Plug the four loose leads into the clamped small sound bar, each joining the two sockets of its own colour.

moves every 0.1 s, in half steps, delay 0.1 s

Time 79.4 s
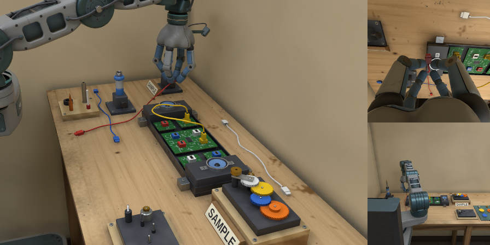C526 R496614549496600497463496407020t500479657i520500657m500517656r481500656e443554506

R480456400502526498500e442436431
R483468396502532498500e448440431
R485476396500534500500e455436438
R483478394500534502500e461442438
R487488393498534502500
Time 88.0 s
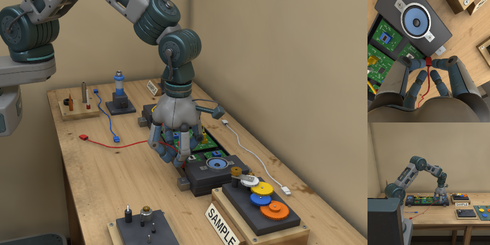C526 R500635466500600499407500464020t500479657i521500658m500517656r482500656e447530497

R500500500491500483500
R498500500492500481500
R498500500493500483500
R494500501499500494500
R494496503501500506500
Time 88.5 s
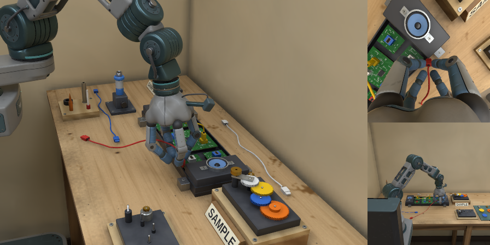C526 R500635466513599494407510464020t500479657i521500658m500517656r482500656e442527500

R496484504508500519500
R498476502510500525500
R498482498509500517500
R500492500503500506500
hold
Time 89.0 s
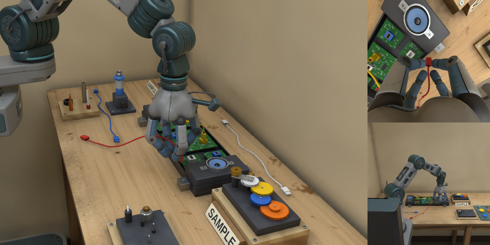C526 R498631467500600500407500464020t500479657i521500658m500517656r482500656e445528498

hold
hold
R501496516503484508500t500506497i492500497m500496498r504500498
R501490534505468514500t500514492i479500489m500483491r517500491
R503492556506450523500t500523486i465500478m500471481r530500481
